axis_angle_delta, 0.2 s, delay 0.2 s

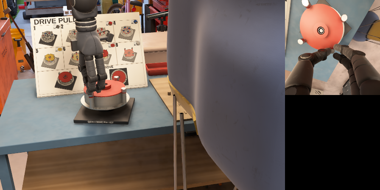R 545 276 122, 0 0 -100, -97 -25 0, 5, tips 0 -15 176, 15 12 178, -15 12 178. Camera -428 410 534, 87 -26 -42, -30 -95 -2

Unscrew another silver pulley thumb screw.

position: -0.5 0.1 -0.1; rotation: 0.00 0.00 -1.00 46.1; gripper: 0.4; thumb: 0.0 0.0 0.0; index: 0.0 0.0 0.0; middle: 0.0 0.0 0.0
